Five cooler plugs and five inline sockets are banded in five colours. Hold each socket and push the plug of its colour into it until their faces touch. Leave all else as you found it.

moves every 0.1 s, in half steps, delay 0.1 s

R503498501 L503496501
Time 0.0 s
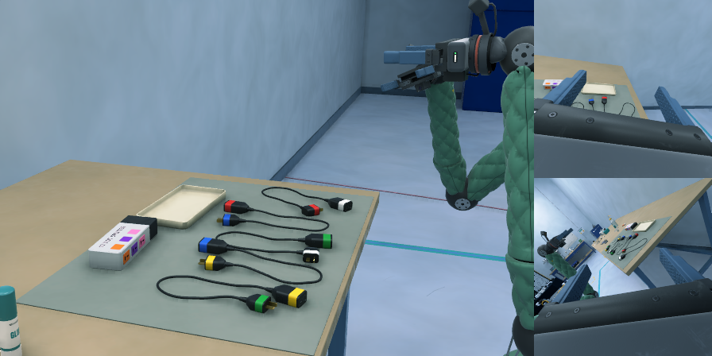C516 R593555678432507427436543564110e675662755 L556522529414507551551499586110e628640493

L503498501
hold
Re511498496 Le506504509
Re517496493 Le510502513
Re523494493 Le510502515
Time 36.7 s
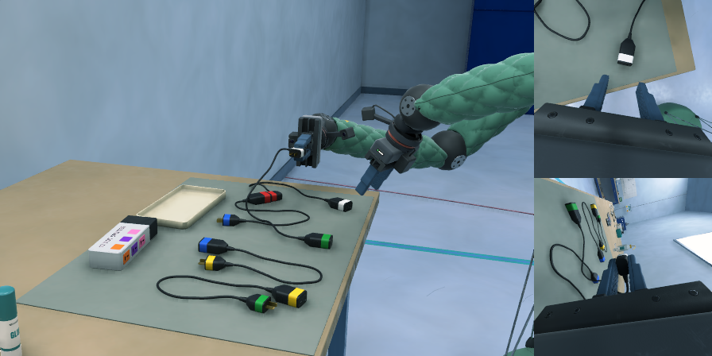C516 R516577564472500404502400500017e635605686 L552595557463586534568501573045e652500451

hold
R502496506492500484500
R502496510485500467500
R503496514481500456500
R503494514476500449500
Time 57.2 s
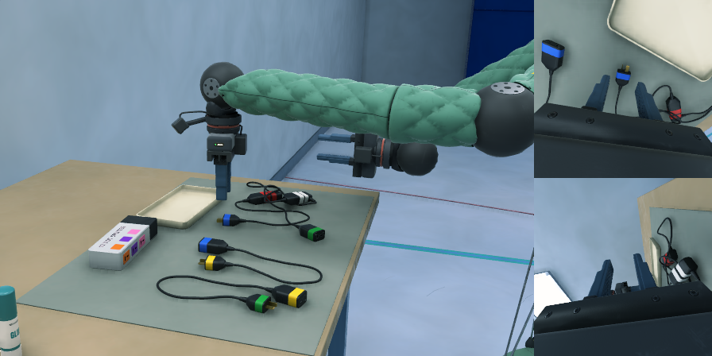C516 R529580588404500528500600500034e621585693 L478594541500600499509501600042e595541490

L503516503
L506540504
L506552504502500499500
L505548502
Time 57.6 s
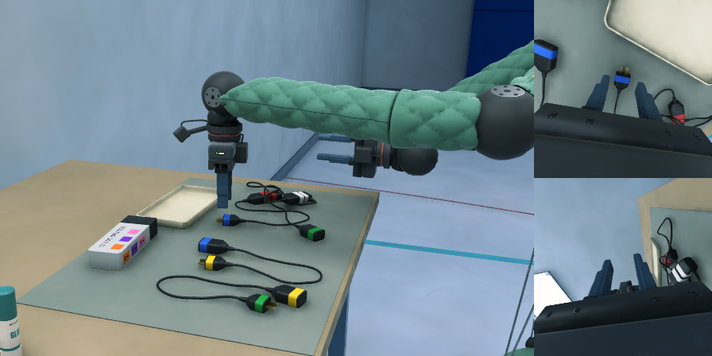C516 R529580588404500528500600500034e621585693 L479600542500600499509501600042e595542490

L505538502
L505526502500500500460
L503512501500500500460
L503502501500500500460
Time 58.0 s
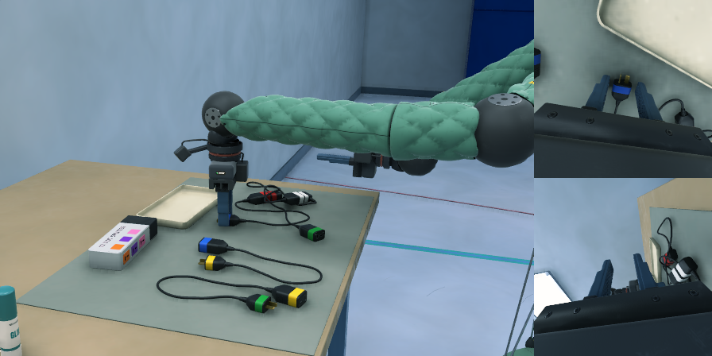C516 R529580588404500528500600500034e621585693 L479608542501600500509500600042e596545491

hold
L503496501498498501490
L503496501498498501490
L503496501500500500490
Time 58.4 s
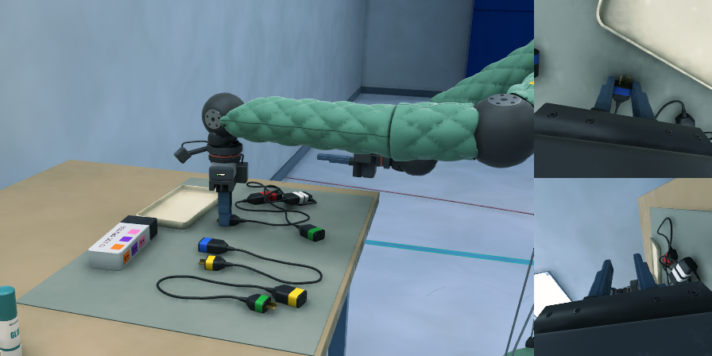C516 R529580588404500528499600500034e621585693 L479609542500600500508500600027e596546491

hold
hold
hold
L503474503
L507450508500498500500
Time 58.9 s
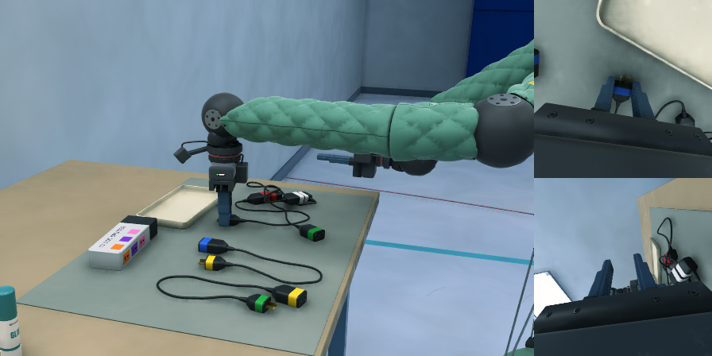C516 R529580588404500528500600500034e621585693 L479609542501600500508500600027e596546491

L513428516501488502500e489478504
L522420528500476500500e490482506
L534424547500460500500e490492508
L545442566500448500500
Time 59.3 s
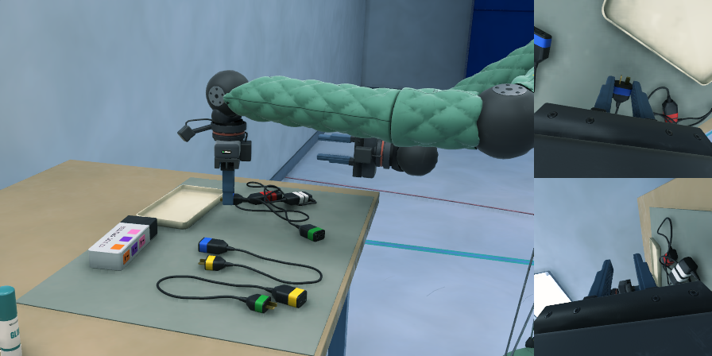C516 R529580588404500528499600500034e621585693 L481596545500600500499500600027e596541489

L551458575500444500500
L553470574499442498500
L553478576501440497500
L554480578502442499500
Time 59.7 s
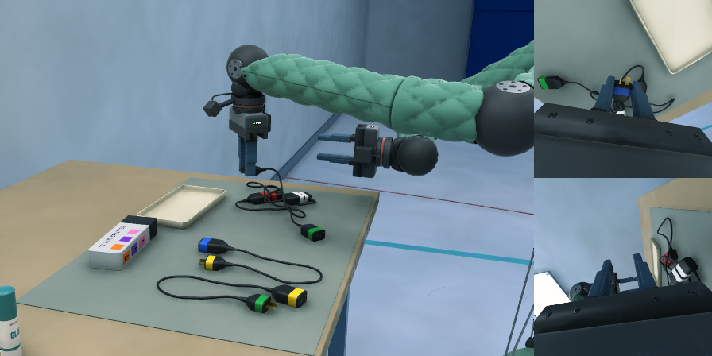C516 R529580588404500528499600500034e621585693 L491587560500600500460500592027e596540489

L555480579500444500500
R501496502 L553480576500448500500
R483496507 L550482573500454500500
R468496511502500499500 L544484562500464500500
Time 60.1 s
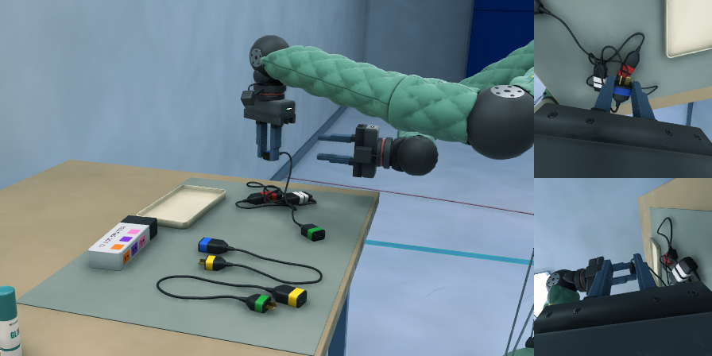C516 R529580588404500528499600500034e621585692 L502583576499600500426500567027e595542491

R464496512 L538486552502478499500
R468496512 L529488542502490499500
R483496507 L518490523500496500500
hold
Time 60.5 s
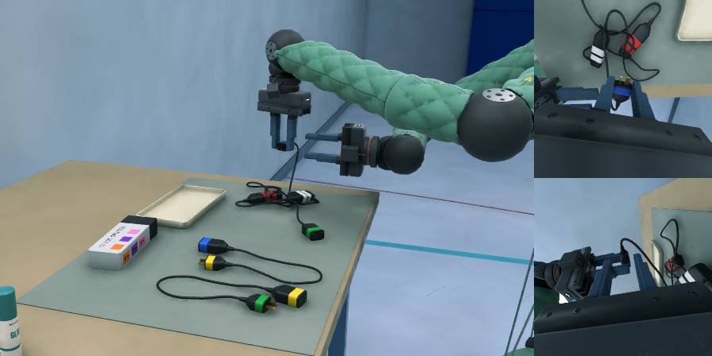C516 R521580590404500528500600501034e620584692 L509581587500600500415500552027e593544494

hold
hold
R500496504
R480496510498500501500e496492489
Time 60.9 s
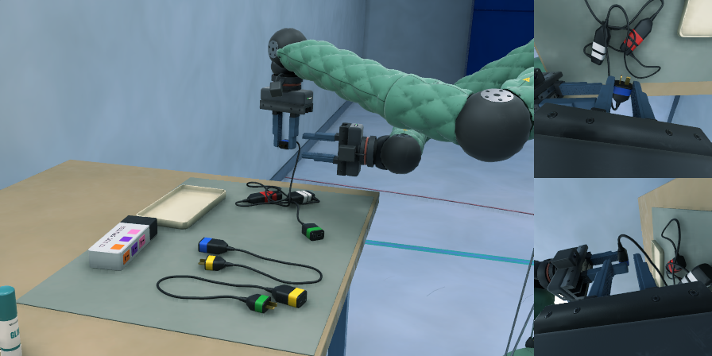C516 R520580590404500528500600501034e619583692 L510581588499600500415500552027e593544494

R461496515496502500500e493486488 L503496503
R461496515e492486486
R468496512498500501466
R483496507
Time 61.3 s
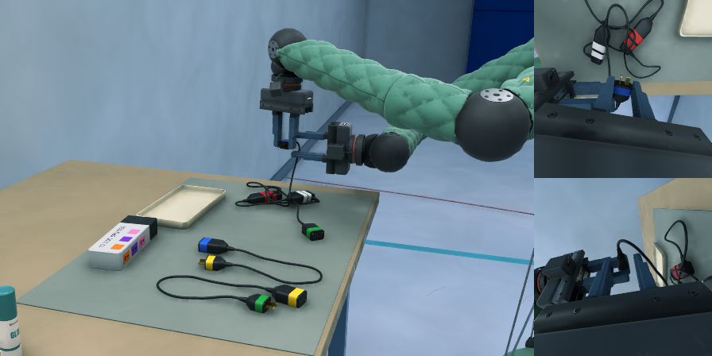C516 R514580592404501529500600499034e618581692 L510581588499600500415500552027e592544494

R497496503
R501496502
hold
hold
hold
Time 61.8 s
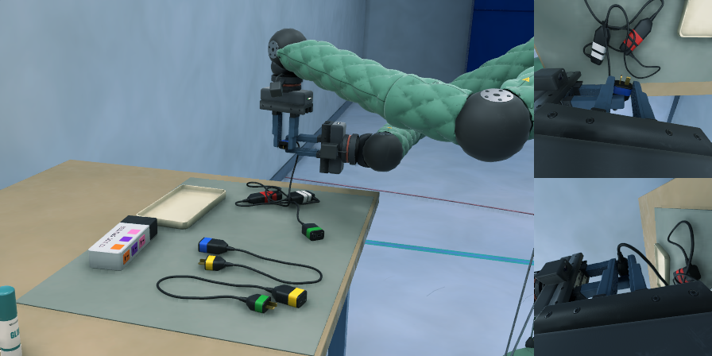C516 R511580593404500529499600499017e618581692 L510581588499600500414500552027e592544494

hold
hold
L504494500500500500515
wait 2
L503496501
R504496500
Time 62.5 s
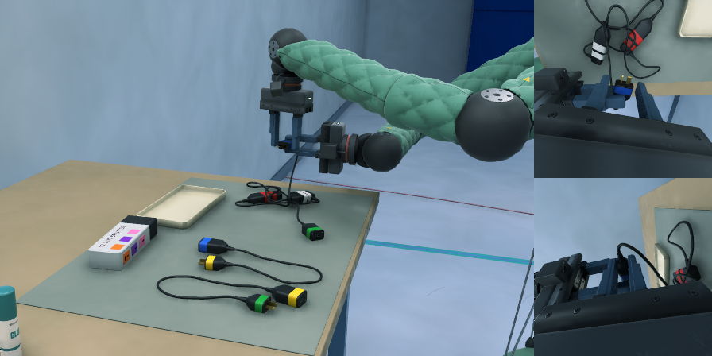C516 R511580593404500529500600498017e618581692 L510581588499600500414500552042e593544494

hold
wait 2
L503472501
L500450494500502500503
L490450463501512502500
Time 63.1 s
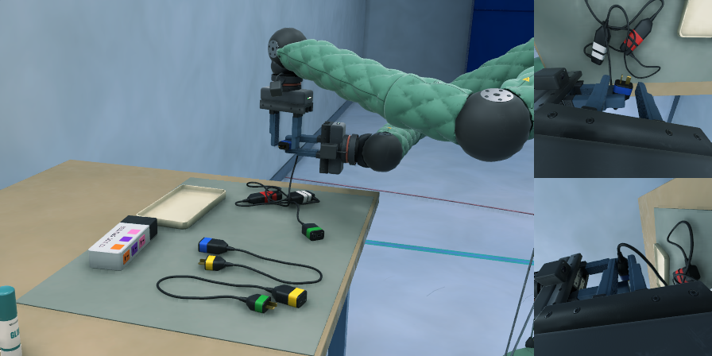C516 R511580593404500529500600498017e618581692 L510579588499600500414500552042e592544494

R501496497500498500500 L478470429499522503500
R492496480500484500500 L472490408498532505500
R482496460500468500500 L471506404497538508500e530484462
R476496449501454502500 L468516403495544510500e532484462
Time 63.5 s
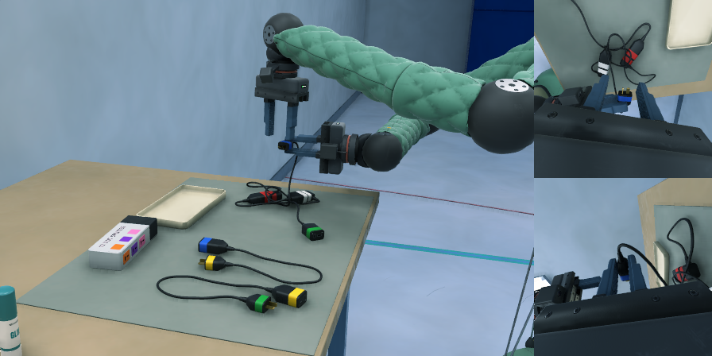C516 R510580591403500525500600498017e618580692 L506573575497600500423498564045e596539489

R476496445501446502500 L468518407495548510500
R478496444502440499500 L467518405495550510500
R481496445502438499500e483460533 L468516403495552510500
R482496445500438500500e482458524 L468516403496552512500
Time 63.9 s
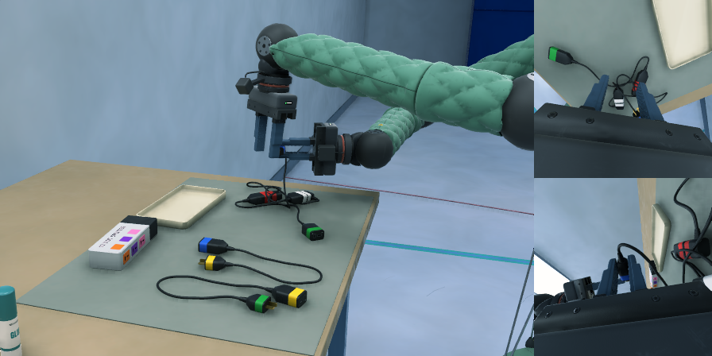C516 R504580580401500489500600499017e615576700 L498577555490600499450496586045e604535479

R485496446500442500500e485464510 L469516405496552512500
R487496449500446500500 L469520405495552510500
R487496451502450499500 L468520407495550510500
R488496459502458499500 L467522410495548510500
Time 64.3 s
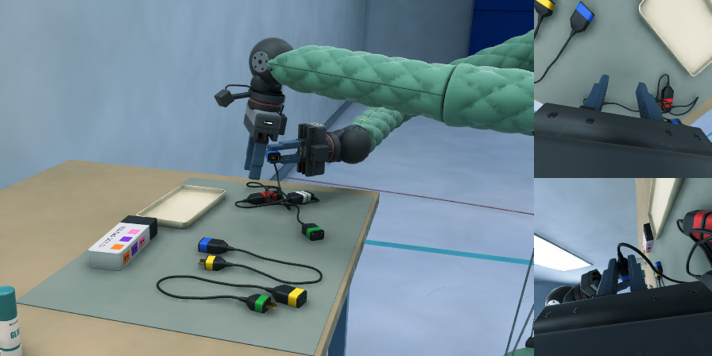C516 R500580568414499450500600499017e612568705 L491582533483598501487496599045e612532472

R492496469500470500500 L471526415497544510500
R497496482500484500500 L472530423497538508500
L474528435497530508500
L480526450498520505500
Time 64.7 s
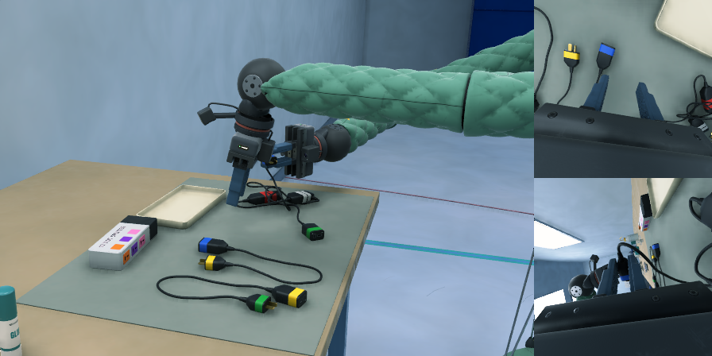C516 R498580561427500432501600500017e612568702 L484588515478597506519499598045e616532469

R503494503 L486518465500514504500
L493508481
hold
L503496501498500501500
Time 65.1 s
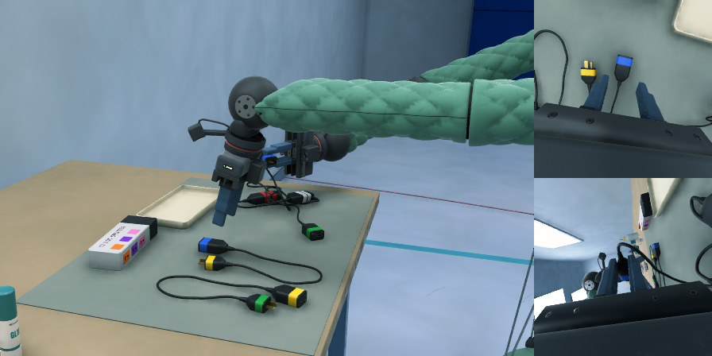C516 R498580561427500431501600500017e612568702 L480594506476597508531500595045e617533469

R503494501
hold
L503500501
L497516503
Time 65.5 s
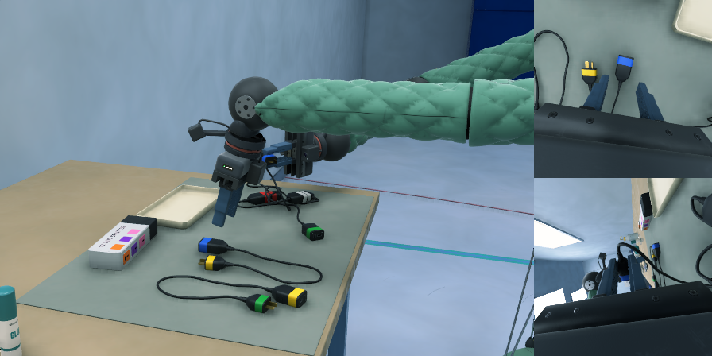C516 R498580561427500431500600500017e612568702 L480594506476597507531501595045e617533469

L491536506
L490548506
L490548506503500501500
L493538503
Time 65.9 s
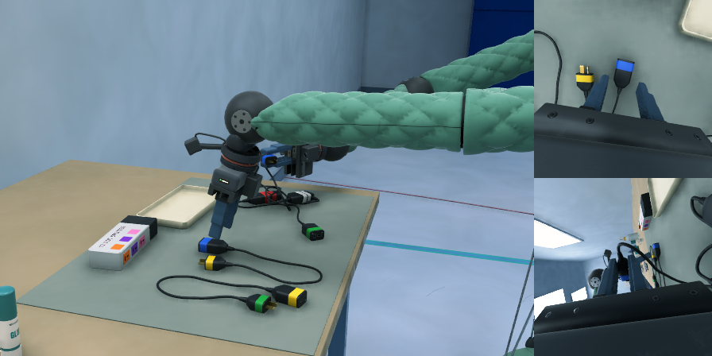C516 R498580561427500431501600500017e612568702 L478601507476597507531501595045e615536471

L497524503500500500460
L499512503498500501460
L501502504498500501460
L503496501500500500467
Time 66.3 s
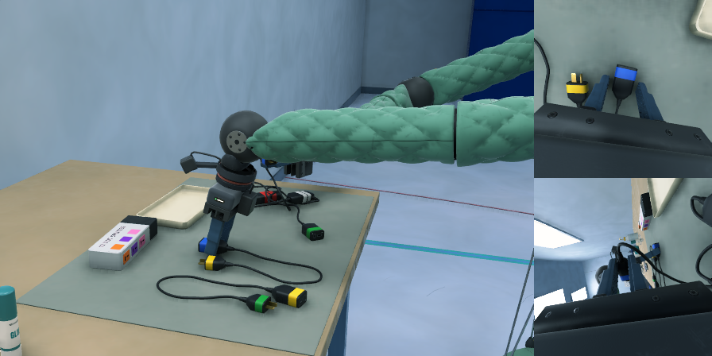C516 R498580561427500431501600500017e612568702 L476608508476597508531500595033e613538473

hold
hold
hold
hold
R490494506501498502500 L503474503
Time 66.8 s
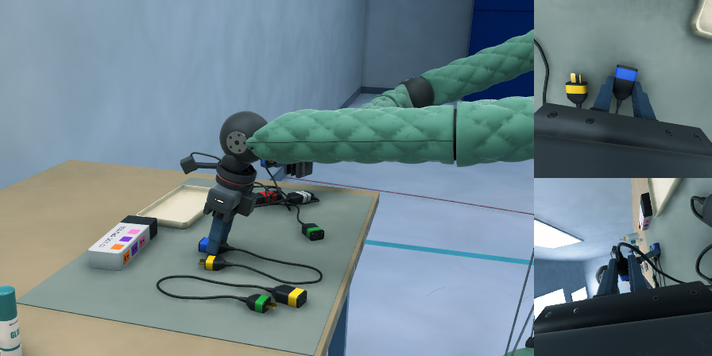C516 R498580561427500431500600500017e612568702 L476608508476597508531500595029e613538473

R476494510 L506450509
R471494514 L513426516500510500500
R475494512 L522416528500522500500
R485494510 L533422541500530500500e499482498
